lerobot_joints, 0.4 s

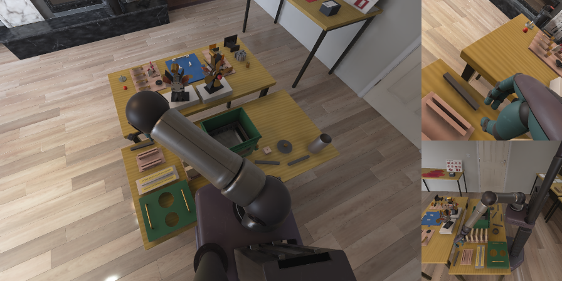R joints -50 71 -13 80 -57 -7 82, 514 407 133, -11 6 -99, 88 47 -7, 21, tips 15 29 124, 24 65 125, 6 65 125, -10 40 66, -22 39 59. Torso joints 834. Base. Camera 6 148 981, 46 -7 -88, -14 -99 0
{"j1.pos": -49.6, "j2.pos": 71.0, "j3.pos": -13.4, "j4.pos": 80.3, "j5.pos": -57.0, "j6.pos": -7.3, "j7.pos": 81.7, "grip.pos": 21, "thumb_x.pos": 15.3, "thumb_y.pos": 29.2, "thumb_z.pos": 123.9, "index_x.pos": 23.5, "index_y.pos": 64.8, "index_z.pos": 125.5, "middle_x.pos": 6.1, "middle_y.pos": 64.8, "middle_z.pos": 125.0, "ring_x.pos": -9.8, "ring_y.pos": 40.1, "ring_z.pos": 65.7, "little_x.pos": -21.6, "little_y.pos": 39.3, "little_z.pos": 59.4, "t1.pos": 834.4, "forward.pos": 0.0, "left.pos": 0.0, "turn_left.pos": 0.0}

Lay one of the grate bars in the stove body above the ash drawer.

{"j1.pos": -55.8, "j2.pos": 89.4, "j3.pos": -11.4, "j4.pos": 51.3, "j5.pos": -48.7, "j6.pos": 18.2, "j7.pos": 89.7, "grip.pos": 22, "thumb_x.pos": 15.4, "thumb_y.pos": 29.0, "thumb_z.pos": 124.0, "index_x.pos": 23.6, "index_y.pos": 65.0, "index_z.pos": 125.5, "middle_x.pos": 6.1, "middle_y.pos": 65.0, "middle_z.pos": 125.1, "ring_x.pos": -9.8, "ring_y.pos": 40.1, "ring_z.pos": 65.8, "little_x.pos": -20.9, "little_y.pos": 39.6, "little_z.pos": 58.6, "t1.pos": 833.1, "forward.pos": -0.1, "left.pos": 0.0, "turn_left.pos": 0.0}
